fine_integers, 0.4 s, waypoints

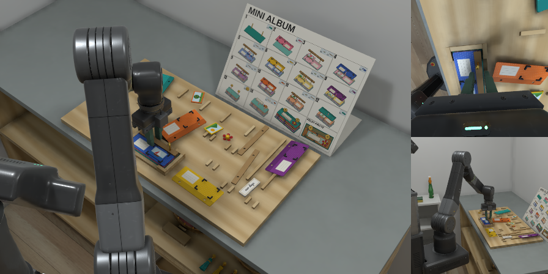R 508 146 51, -2 0 -100, 94 -33 -2, 22. Camera -380 -340 1145, 63 24 -74, 35 -94 0
50825,14599,5105,-25502,-18140,241,2237

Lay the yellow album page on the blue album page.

50706,14343,6105,-25548,-18172,171,2209
